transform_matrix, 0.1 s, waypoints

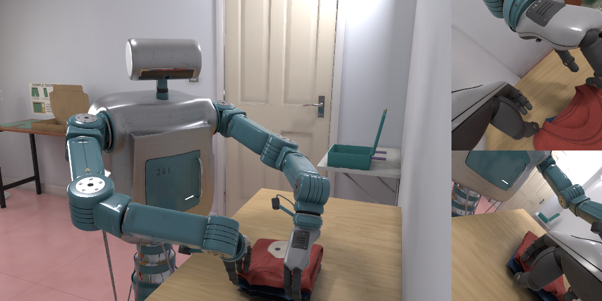R 505 -63 76, -11 21 -97, -45 86 23, 27, tips 15 26 125, 22 68 125, 4 68 125. L 630 -3 76, -9 16 -98, -46 87 19, 27, tips 14 -26 125, 21 -68 125, 4 -68 126. Base. Camera 1113 -629 580, -73 64 -24, 66 75 0
right matrix: -0.889 -0.446 -0.108 0.505 -0.458 0.864 0.207 -0.063 0.001 0.233 -0.972 0.076; gripper: 0.027; thumb: 0.015 0.026 0.125; index: 0.022 0.068 0.125; middle: 0.004 0.068 0.125
left matrix: -0.884 -0.459 -0.092 0.630 -0.468 0.868 0.165 -0.003 0.004 0.189 -0.982 0.076; gripper: 0.027; thumb: 0.014 -0.026 0.125; index: 0.021 -0.068 0.125; middle: 0.004 -0.068 0.126
base: 0.000 0.000 0.000

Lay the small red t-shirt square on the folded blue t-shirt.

right matrix: -0.889 -0.448 -0.100 0.509 -0.458 0.867 0.195 -0.071 -0.001 0.219 -0.976 0.080; gripper: 0.030; thumb: 0.015 0.024 0.125; middle: 0.004 0.069 0.125
left matrix: -0.878 -0.472 -0.077 0.631 -0.478 0.866 0.145 -0.008 -0.002 0.164 -0.987 0.080; gripper: 0.030; thumb: 0.015 -0.025 0.125; middle: 0.004 -0.069 0.126
